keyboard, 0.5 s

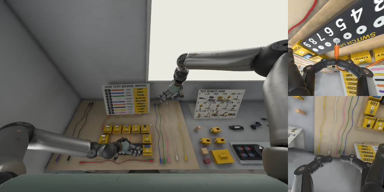R 214 556 462, 0 100 0, -97 0 -25, 16, tips 0 -18 129, 23 103 129, 0 16 130, -23 103 129. L -105 770 209, 34 85 41, -80 3 61, 0, tips 0 9 129, 23 -103 128, 0 -5 131, -23 -103 128. Base. Head 0 49. Camera 842, 0 75 66, 100 0 0

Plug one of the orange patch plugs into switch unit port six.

L> a9 r5 s15 i1 l1
